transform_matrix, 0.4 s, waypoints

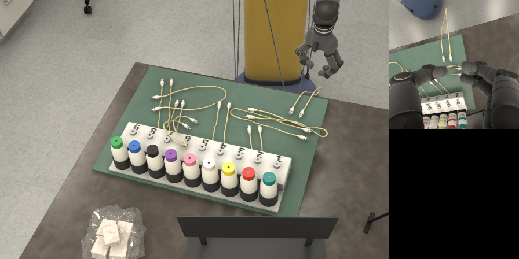R 754 133 229, -2 -2 -100, 52 85 -3, 26, tips 0 -25 159, 15 23 160, -15 23 160. Base. Camera 2120 -38 1548, -63 -13 -77, -10 99 -8
matrix: -0.855 0.518 -0.022 0.754 0.519 0.855 -0.020 0.133 0.008 -0.028 -1.000 0.229; gripper: 0.026; thumb: 0.000 -0.025 0.159; index: 0.015 0.023 0.160; middle: -0.015 0.023 0.160
base: 0.000 0.000 0.000

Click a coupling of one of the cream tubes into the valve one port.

matrix: -0.790 0.613 -0.015 0.799 0.613 0.790 -0.024 0.098 -0.003 -0.028 -1.000 0.135; thumb: 0.000 -0.025 0.158
